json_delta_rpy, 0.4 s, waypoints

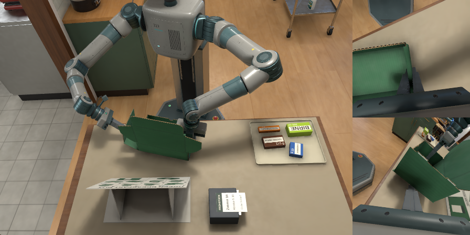R 627 2 49, -13 75 -64, 78 48 40, 0. L 579 306 25, 3 -6 -100, -18 98 -6, 9. Base. Camera 1229 644 1138, -54 -33 -77, -41 91 -10

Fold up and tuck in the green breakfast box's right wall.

{"right": {"position": {"x": -3.6, "y": 19.0, "z": 17.3}, "rotation": {"roll": 0.4, "pitch": -22.7, "yaw": 19.8}}, "left": {"position": {"x": -0.6, "y": -0.8, "z": -5.9}, "rotation": {"roll": 3.0, "pitch": 1.6, "yaw": 0.6}, "grip": 0.00}, "base": {"forward": 0.0, "left": 0.1, "turn_left": 0.0}}
